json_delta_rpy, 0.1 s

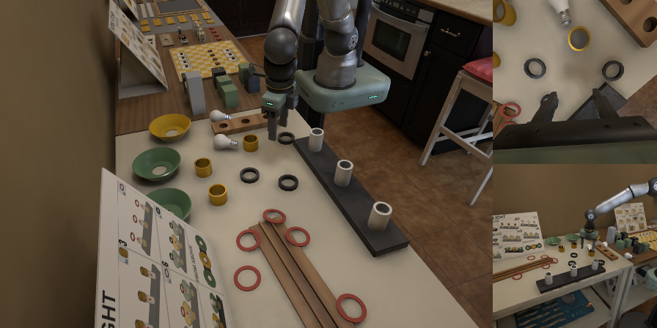R 387 -376 928, 0 0 -100, -70 71 0, 62. Base. Camera 1051 -658 1424, -73 21 -65, 30 95 -3

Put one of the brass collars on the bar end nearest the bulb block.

{"arm": {"position": {"x": -21.0, "y": -14.5, "z": -4.2}, "rotation": {"roll": 0.0, "pitch": -0.1, "yaw": -3.4}}}
